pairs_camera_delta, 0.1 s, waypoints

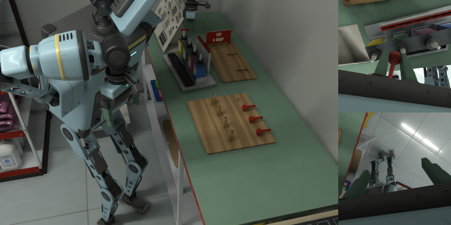R -137 -4 999, 1 75 67, -56 56 -62, 110. L 120 -450 1809, 3 75 66, -14 66 -74, 24. Base. Camera 1091, 0 -75 -67

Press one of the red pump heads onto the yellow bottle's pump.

R: position x=+0 y=-1 z=+0 rotation rx=+0.0 ry=-0.1 rz=+0.1 | L: position x=-24 y=-24 z=+27 rotation rx=-0.2 ry=-12.5 rz=-11.4 grip=-23 | base forward=+0 left=+0 turn_left=+0.0
